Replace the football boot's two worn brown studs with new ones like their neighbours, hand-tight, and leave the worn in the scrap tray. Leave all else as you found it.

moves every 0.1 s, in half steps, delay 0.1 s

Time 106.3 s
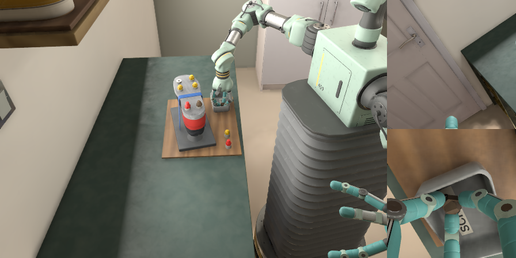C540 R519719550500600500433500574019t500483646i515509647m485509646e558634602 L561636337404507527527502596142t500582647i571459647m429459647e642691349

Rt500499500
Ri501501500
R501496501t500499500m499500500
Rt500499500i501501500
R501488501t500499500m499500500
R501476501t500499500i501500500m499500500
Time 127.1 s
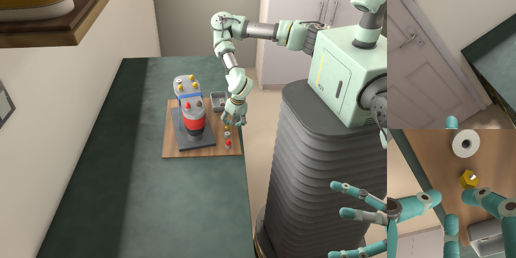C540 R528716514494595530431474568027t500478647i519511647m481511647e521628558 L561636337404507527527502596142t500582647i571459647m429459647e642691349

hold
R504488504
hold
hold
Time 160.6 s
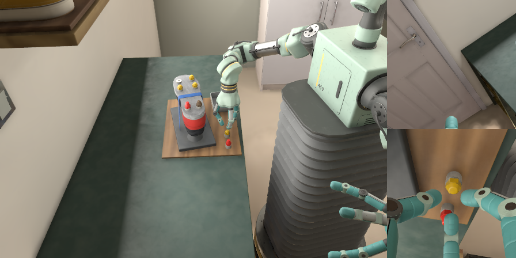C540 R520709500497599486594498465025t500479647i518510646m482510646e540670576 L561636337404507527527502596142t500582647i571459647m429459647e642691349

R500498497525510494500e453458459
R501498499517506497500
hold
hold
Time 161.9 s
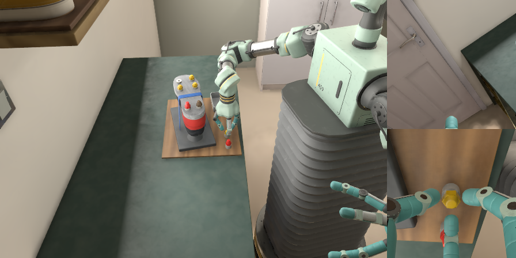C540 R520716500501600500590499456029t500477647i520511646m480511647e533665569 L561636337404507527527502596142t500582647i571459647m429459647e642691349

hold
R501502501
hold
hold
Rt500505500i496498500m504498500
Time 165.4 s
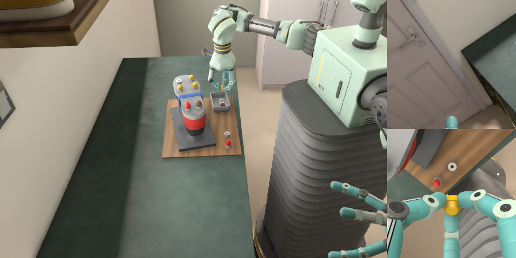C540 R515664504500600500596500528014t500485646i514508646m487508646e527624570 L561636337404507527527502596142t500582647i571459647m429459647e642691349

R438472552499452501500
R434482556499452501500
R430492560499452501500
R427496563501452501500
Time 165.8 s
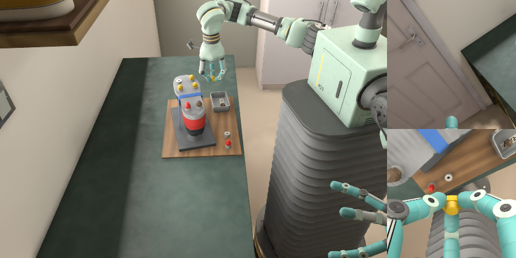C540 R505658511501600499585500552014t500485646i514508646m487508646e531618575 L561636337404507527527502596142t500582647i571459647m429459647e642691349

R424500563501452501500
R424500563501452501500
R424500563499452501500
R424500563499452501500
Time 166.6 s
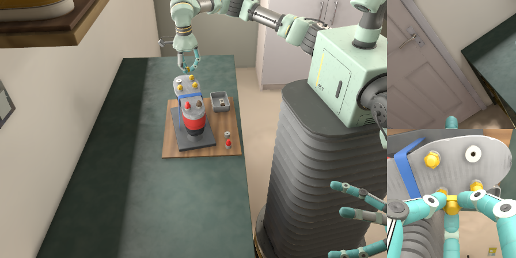C540 R480659531501600499547500588014t500485646i514508646m487508646e533613576 L561636337404507527527502596142t500582647i571459647m429459647e642691349

R457534539501470501500
R473538524501480501500
hold
hold
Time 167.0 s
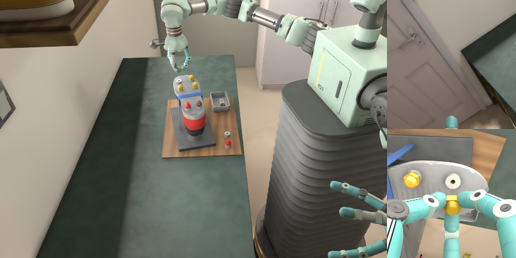C540 R472663538501600500529500596014t500485646i514508646m487508646e532614575 L561636337404507527527502596142t500582647i571459647m429459647e642691349

R501502501499500501500
Rm512492493
hold
R501498501500498500500
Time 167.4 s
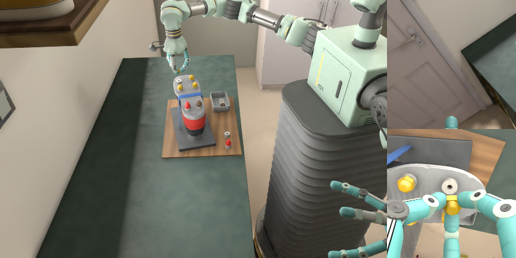C540 R471665539500600500528500596014t500485646i514508646m487508646e531615575 L561636337404507527527502596142t500582647i571459647m429459647e642691349

R501500501500494500500
R503502500500488500500
R503504500500480500500
R503508500500474500500
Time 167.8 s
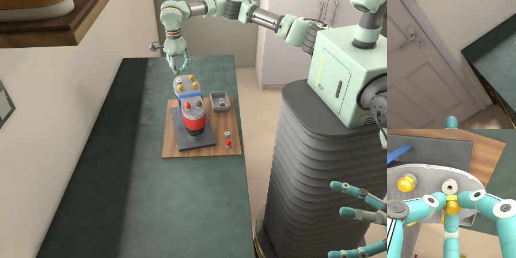C540 R471665539500600500525500597014t500485646i514508646m487508646e531615575 L561636337404507527527502596142t500582647i571459647m429459647e642691349

R503510500500468500500
R504514499500466500500
R504516499500466500500
R503518497500470500500
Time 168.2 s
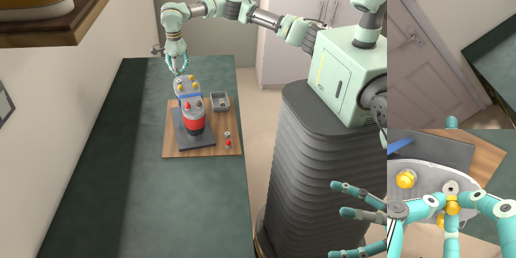C540 R471667538500600500509500600014t500485646i514508646m487508646e531616575 L561636337404507527527502596142t500582647i571459647m429459647e642691349

R501520499500476500500
R503524500499484501500
R501522501
R503518503
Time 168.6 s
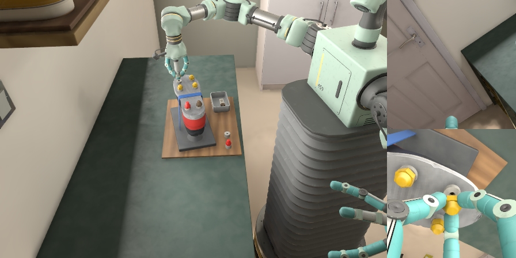C540 R471671538500600500495500600014t500485646i514508646m487508646e531617575 L561636337404507527527502596142t500582647i571459647m429459647e642691349

R501512501
R501510501500500500500
hold
hold
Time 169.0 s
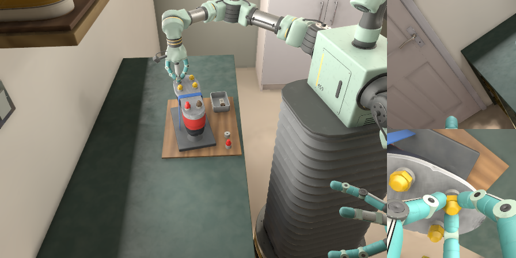C540 R471673538500600500493500600014t500485646i514508646m487508646e531619576 L561636337404507527527502596142t500582647i571459647m429459647e642691349

hold
R503502500
R503504500
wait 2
R503502503500516500500
R503500503500536500500e494514497
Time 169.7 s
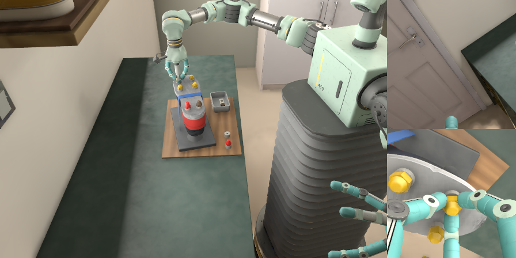C540 R471674538500600500493500600014t500486646i513508646m486508646e531619576 L561636337404507527527502596142t500582647i571459647m429459647e642691349

R503500503500574500500
R501500501500606500500
R501500501500630500500
R501500501500642500500
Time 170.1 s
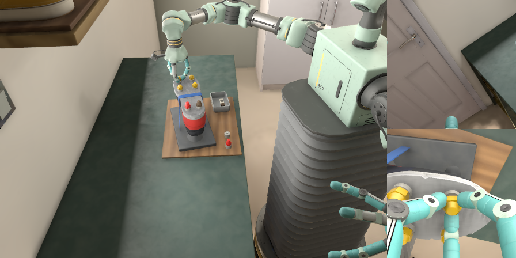C540 R471674538500600500533500594014t500486646i513508646m486508646e531621576 L561636337404507527527502596142t500582647i571459647m429459647e642691349

R503500503500646500500
R503500503499646499500
R503500503499646499500
R501500501500646500500
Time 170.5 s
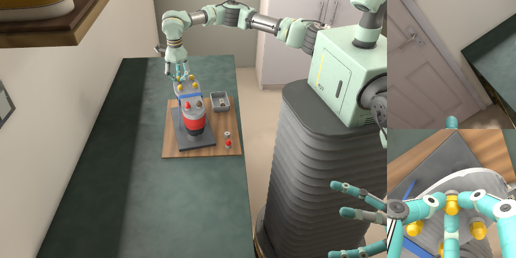C540 R471674538500600500591500542014t500485646i514508646m487508646e531624576 L561636337404507527527502596142t500582647i571459647m429459647e642691349

R503500500500646500500
R503500500500644500500
R503500500500644500500
R503500500499644499500e490528490
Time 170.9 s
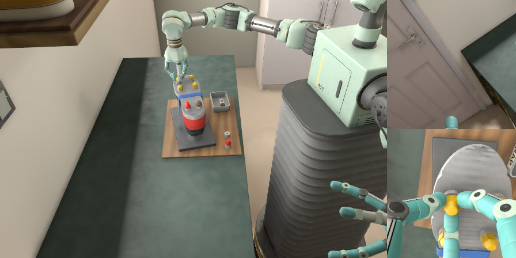C540 R471674538500600500593500463014t500485646i514508646m487508646e530627576 L561636337404507527527502596142t500582647i571459647m429459647e642691349

R503498500500646500500
R503498500500646500500
R503498500501646499500e494512492 Le499500499
R503496500499644499500e497500494
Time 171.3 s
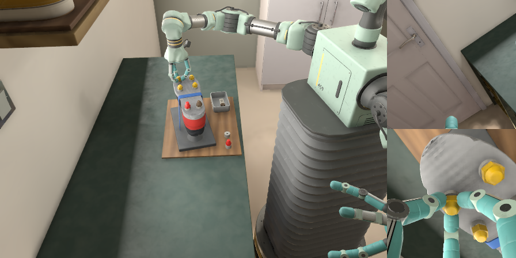C540 R471674538500600500547500412014t500485646i514508646m487508646e530631575 L561636337404507527527502596142t500582647i571459647m429459647e642691349

R503496500499644499500
R503494500500644500500e496502496
R503494500500646500500e497498494 Le501496501
R501494501500646500500
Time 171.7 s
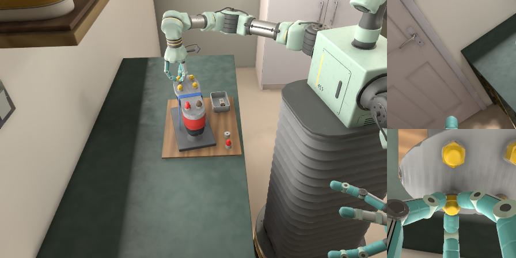C540 R471674538500600500460500409014t500485646i514508646m486508646e529631575 L561636337404507527527502596142t500582647i571459647m429459647e642691349

R501494501500646500500
R501492501500638500500
R501492501500600500500
R501492501500556500500
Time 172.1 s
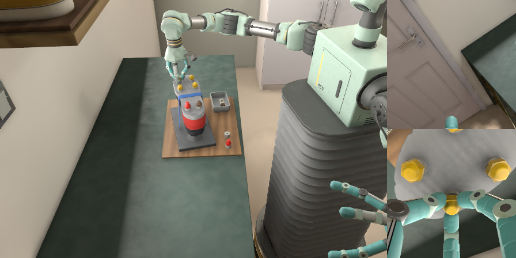C540 R471674538501600500407500464014t500485647i514507646m487507646e529633574 L561636337404507527527502596142t500582647i571459647m429459647e642691349

hold
hold
hold
hold
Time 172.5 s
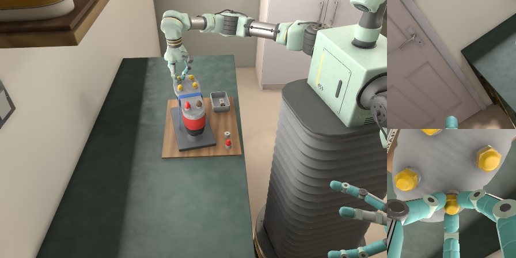C540 R471674538501600500402501480015t500485647i514507646m487507646e529634574 L561636337404507527527502596142t500582647i571459647m429459647e642691349

R503494500t500506497i493497496m506496497
R503494500500494503500t500501500i499500500m501500500
R503496500499482501500t500499500i501501500m499501500
R501496501500466500500t500497500i502501500m498501500
R501498501500432500500t500497499i503502499m497502499
R501500501500400500500t500497500i503501500
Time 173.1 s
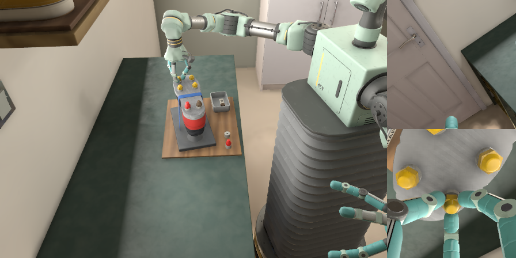C540 R471674538500600499403500475018t500483647i515508646m485508647e529633574 L561636337404507527527502596142t500582647i571459647m429459647e642691349

R503500500500374500500t500498500i502501500
R503498500500364500500t500498500
R503498503500360500500
R503498503500360500500m499501501
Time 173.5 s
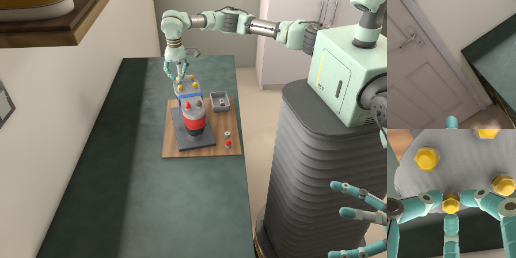C540 R471674538500600500437500422024t500480647i518510646m482510646e530630575 L561636337404507527527502596142t500582647i571459647m429459647e642691349

R503498503500360500500
R503498500499360501500i501501501
R503498500499360501500
R503498500500358500500i501501500
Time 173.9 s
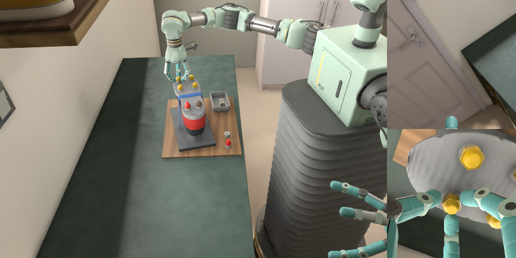C540 R471674538500600500511500401026t500479647i518510646m482511647e530626575 L561636337404507527527502596142t500582647i571459647m429459647e642691349

R501498501500358500500
R501498501500360500500
R501498501500360500500
R503496503499360501500
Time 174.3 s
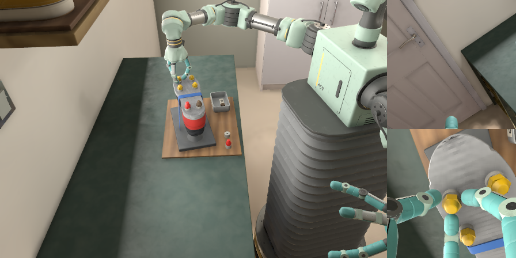C540 R471674538500600500578500437027t500479647i519511646m481511647e531623576 L561636337404507527527502596142t500582647i571459647m429459647e642691349

R503496503500360500500
R503496503499360501500
R501498501500358500500
R503498500500358500500
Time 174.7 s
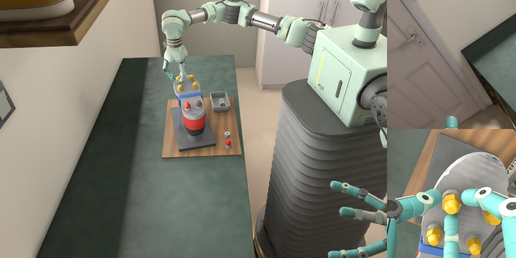C540 R471674538500600500599500510027t500479647i519511646m481511647e531620576 L561636337404507527527502596142t500582647i571459647m429459647e642691349

R503498500500358500500
R503498500500360500500
R501496501499360501500
R501498501499360501500
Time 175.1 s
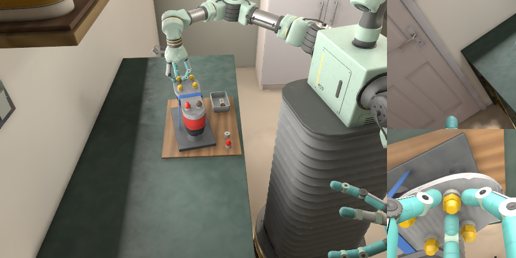C540 R471674538500600500563500578027t500479647i519511646m481511647e531617575 L561636337404507527527502596142t500582647i571459647m429459647e642691349

R503498503500360500500
R503498503500358500500
R501498501500358500500
R501496501500366500500
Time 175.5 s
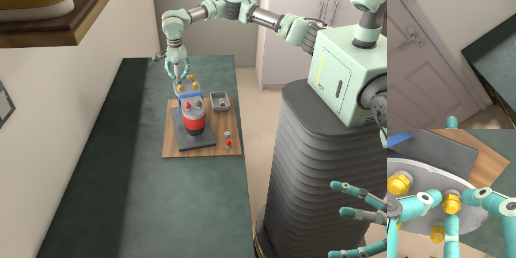C540 R471674538500600500490500600027t500479647i519511646m481511647e532615575 L561636337404507527527502596142t500582647i571459647m429459647e642691349

R503496500500404500500
R504498501500446500500
hold
hold
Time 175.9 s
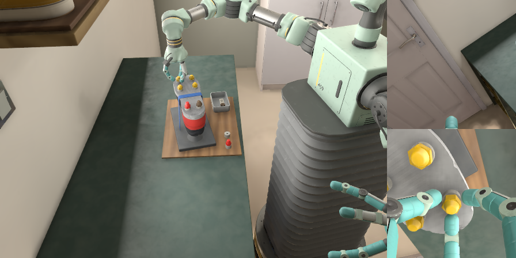C540 R471674538500600500435500576027t500479647i519511646m481511647e532613575 L561636337404507527527502596142t500582647i571459647m429459647e642691349

hold
hold
R501498501t500505500i496498500m504497500
R501498501500502500500
Rt500505500m505497500
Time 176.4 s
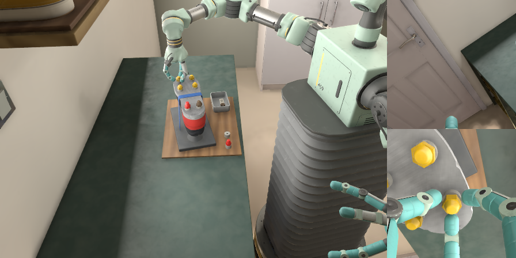C540 R471674538500600500434500575025t500480647i518510646m482511647e532613575 L561636337404507527527502596142t500582647i571459647m429459647e642691349

R501498501500508500500t500505500i496498500m505497500
R501498501500532500500t500501500i496498500m501500500
R501498501500562500500t500500499i496498500
R501498501500596500500t500505497i496497497m507496496
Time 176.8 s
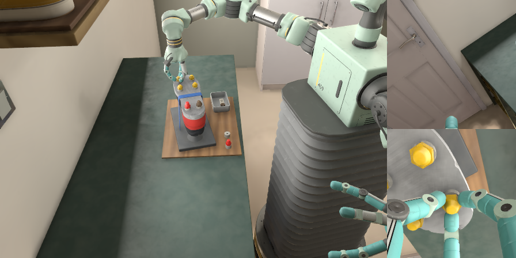C540 R471674538500600500437500578017t500484647i515508647m486508648e532613575 L561636337404507527527502596142t500582647i571459647m429459647e642691349

R501498501500622500500t500510496i492495495m511493494
R503498503500638500500t500510496i491495494m512492493
R503498503500644500500i490495495m512492494
R503498503500646500500t500510495i489495494m513491493
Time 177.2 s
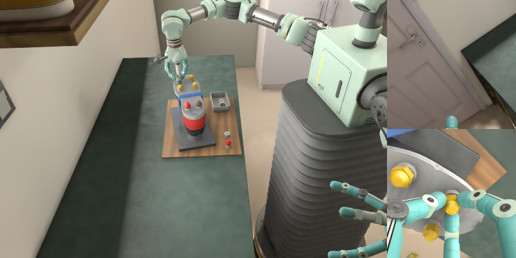C540 R471674538501600500482500598015t500485646i514507646m486508647e531615575 L561636337404507527527502596142t500582647i571459647m429459647e642691349

R503498500500648500500t500511495i488494493m514490492
R503498500500648500500t500512494i487493493m515490491
R503496500500648500500
R503496500500646500500
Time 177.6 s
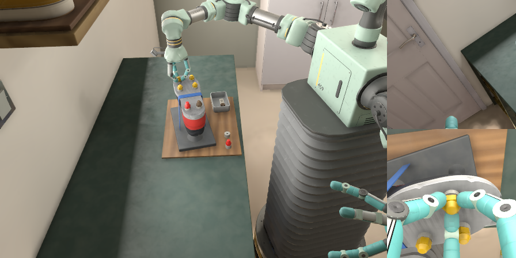C540 R471674538501600500567500574014t500485646i513507646m487508647e531617575 L561636337404507527527502596142t500582647i571459647m429459647e642691349

R503498500500646500500
R503498500500648500500e494524497
R503498500501648499500
R503496500501648499500
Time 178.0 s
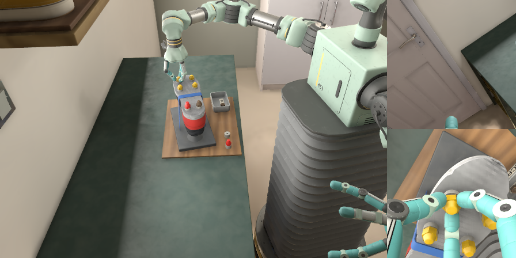C540 R471674538500600499600500501014t500485646i514507646m487508647e531620576 L561636337404507527527502596142t500582647i571459647m429459647e642691349

R503496500501648499500
R503496500500648500500
R503498500500648500500t500511495i486494493m514489492
R503498500500646500500
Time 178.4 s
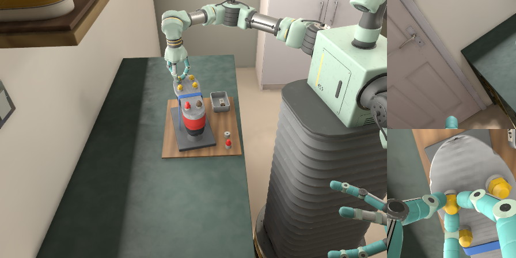C540 R471674538501600500569499428014t500485646i514507646m487508647e531623576 L561636337404507527527502596142t500582647i571459647m429459647e642691349

R503498500500646500500
R501498501500646500500
R501498501500648500500
R501498501500648500500
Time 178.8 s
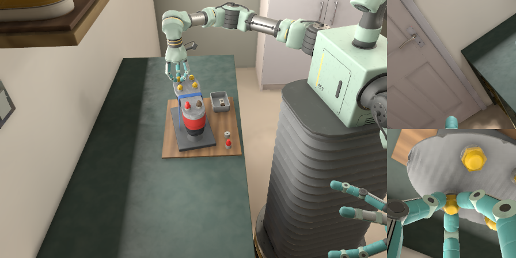C540 R471674538500600500495500400014t500485646i513507646m487508647e530627576 L561636337404507527527502596142t500582647i571459647m429459647e642691349

R501498501500648500500
R501498501500648500500
R501498501500640500500
R501498501500602500500
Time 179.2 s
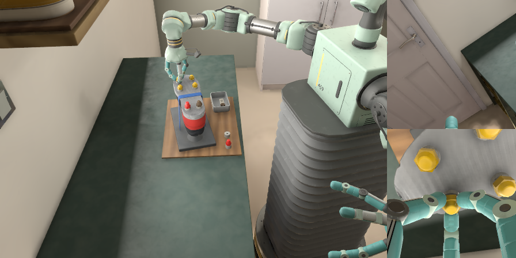C540 R471674538500600500423500436014t500485646i513507646m487508647e530630575 L561636337404507527527502596142t500582647i571459647m429459647e642691349

hold
R501498501500522500500t500510496i489495494m512490493
Rt500508496i491497495m510492494
hold
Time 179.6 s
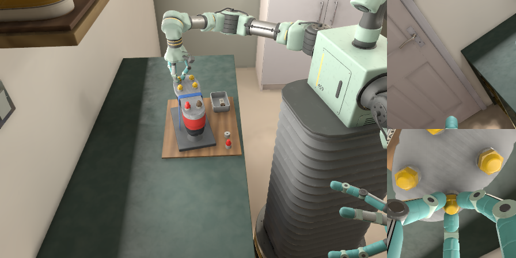C540 R471674538500600500403500475014t500485647i513507646m486507647e529632575 L561636337404507527527502596142t500582647i571459647m429459647e642691349

Rt500509496
Rt500505498i495498498m505496497
R501496501500496500500t500500501i500500501m500499500
R501496501500488500500t500498500i501501500m499501500
R501498501500476500500t500497500i502501500m498501500
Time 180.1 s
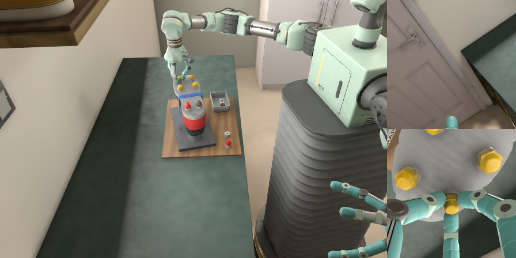C540 R471674538500600500403500476016t500484647i514508646m486508647e529632575 L561636337404507527527502596142t500582647i571459647m429459647e642691349

R501498501500450500500t500497499i503502499m497502499e497500497
R503498503500414500500t500497500i503502500m497502500
R504498501500386500500m497502500
R504498501500368500500
